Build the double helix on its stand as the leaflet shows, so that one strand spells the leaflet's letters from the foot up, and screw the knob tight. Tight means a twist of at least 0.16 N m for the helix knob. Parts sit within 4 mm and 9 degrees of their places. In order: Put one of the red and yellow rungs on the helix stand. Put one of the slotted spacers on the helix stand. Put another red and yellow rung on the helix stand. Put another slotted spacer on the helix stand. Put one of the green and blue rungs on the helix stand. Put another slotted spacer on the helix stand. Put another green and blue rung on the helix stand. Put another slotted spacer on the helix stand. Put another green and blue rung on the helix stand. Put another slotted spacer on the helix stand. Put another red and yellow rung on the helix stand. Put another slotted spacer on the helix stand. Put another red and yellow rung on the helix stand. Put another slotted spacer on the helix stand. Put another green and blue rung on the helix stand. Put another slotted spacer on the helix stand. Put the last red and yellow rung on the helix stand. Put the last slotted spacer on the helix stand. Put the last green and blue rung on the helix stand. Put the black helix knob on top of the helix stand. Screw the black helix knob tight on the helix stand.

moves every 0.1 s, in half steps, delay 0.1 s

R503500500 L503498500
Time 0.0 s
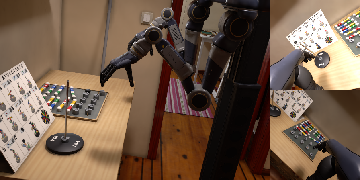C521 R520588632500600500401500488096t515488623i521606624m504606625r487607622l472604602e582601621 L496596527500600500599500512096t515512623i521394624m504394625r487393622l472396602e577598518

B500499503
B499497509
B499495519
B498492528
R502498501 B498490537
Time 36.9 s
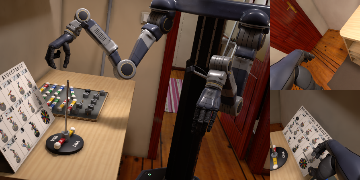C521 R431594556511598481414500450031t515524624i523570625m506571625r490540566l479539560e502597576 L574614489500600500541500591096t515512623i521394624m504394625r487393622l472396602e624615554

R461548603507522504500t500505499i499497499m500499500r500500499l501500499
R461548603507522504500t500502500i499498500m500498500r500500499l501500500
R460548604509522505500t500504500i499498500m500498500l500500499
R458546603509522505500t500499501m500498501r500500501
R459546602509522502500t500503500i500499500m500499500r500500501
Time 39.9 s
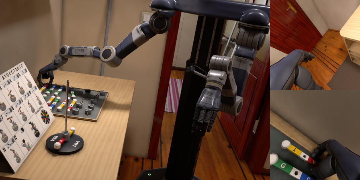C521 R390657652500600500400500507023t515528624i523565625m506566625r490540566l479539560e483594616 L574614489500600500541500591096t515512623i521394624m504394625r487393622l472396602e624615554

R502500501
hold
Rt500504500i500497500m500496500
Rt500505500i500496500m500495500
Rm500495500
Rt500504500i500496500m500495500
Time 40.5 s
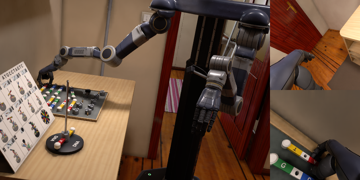C521 R390658652500600500400500507018t515531624i523563625m506564625r490540566l479539560e483594616 L574614489500600500541500591096t515512623i521394624m504394625r487393622l472396602e624615554

Rt500504500i500496500m500495500
Rt500499500i500498500m500500499
Rt501509497i500497499m500496498r500500499l500500499
Rt502519493i499493497m499492496r500500497l501500497
Rt503527490i498490496m499488495
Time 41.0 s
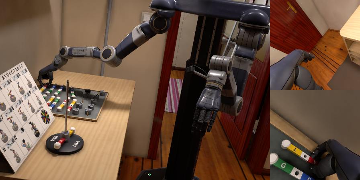C521 R390658652500600500400500507012t515533624i524560625m507560625r490540566l479539560e483594616 L574614489500600500541500591096t515512623i521394624m504394625r487393622l472396602e624615554

Rt503524490i498489496r500500497
Ri498488496m499488495r500500497l501500497
Rt502523491
Rr500500497
R502494501r500500497l500500498
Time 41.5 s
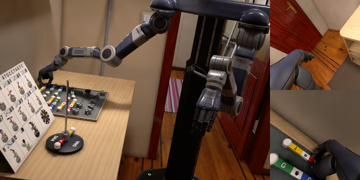C521 R390658652500600500400500507010t515535624i523560625m506560625r490540561l479539555e483594616 L574614489500600500541500591096t515512623i521394624m504394625r487393622l472396602e624615554

R503474500
R504450495r500501497l500500498
R512428479
R520412457500498500500
R529416431500494500500r499501499l500501499
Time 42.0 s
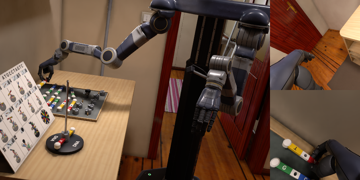C521 R392645648500600500400500507010t515535624i523560625m506560625r490540558l479539553e484595612 L574614489500600500541500591096t515512623i521394624m504394625r487393622l472396602e624615554

R537426411498490499500e527518442
R541430404498488499500
R541430404498488499500t501523491r500501499l500501499
R541432404498486499500
R541432404500486497500
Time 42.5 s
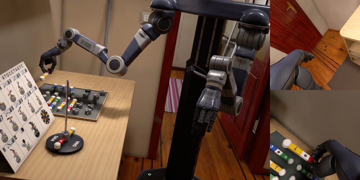C521 R401625623499600500400499497010t515535624i523560625m505560625r490542557l478541552e492600598 L574614489500600500541500591096t515512623i521394624m504394625r487393622l472396602e624615554

R542430402500486497500r500502499l500501499
R542430402498486499500
R541430404498486499500
R541430404498486499500
R541430404498486499500
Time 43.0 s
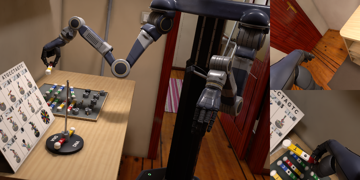C521 R411608599500600500401500485010t515535624i523560625m505560625r490543556l478542551e497600588 L574614489500600500541500591096t515512623i521394624m504394625r487393622l472396602e624615554

R540430403498486499500
R540428403500486500500
R541430404500486500500
R542436402498488499500
R543444398498488499500
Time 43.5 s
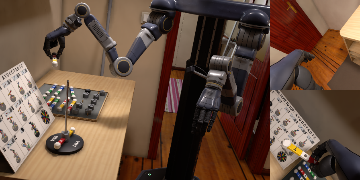C521 R423587569499600500404500471010t515535624i523560625m505560625r490543556l478542550e497594577 L574614489500600500541500591096t515512623i521394624m504394625r487393622l472396602e624615554

R546460392500486500500
R548478389500488500500
R548498389500492500500
R547512391500494500500e543498468
R545524397
